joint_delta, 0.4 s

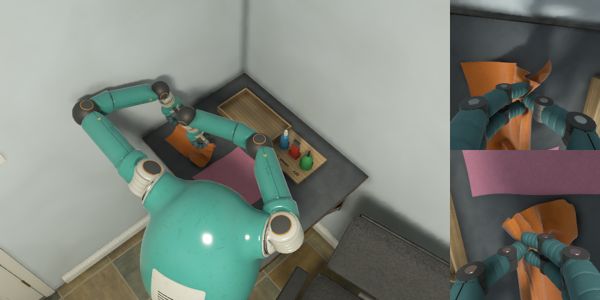R joints 114 -6 -76 60 -105 94 116, 418 220 105, 24 -12 -96, -87 42 -27, 0, tips 0 -6 146, 12 4 147, -12 6 147. L joints 85 96 -76 111 -86 59 10, 487 371 105, 23 -11 -97, 88 -41 26, 0, tips 0 6 145, 12 -4 146, -12 -6 146. Torso joints 433. Base. Camera -445 -296 1550, 50 24 -83, 41 -91 -2

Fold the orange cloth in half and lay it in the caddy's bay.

R494490422489430481516500t500522487i500483492m500482491 L454476489491423341536500t500480488i500516492m500514493 B500500500
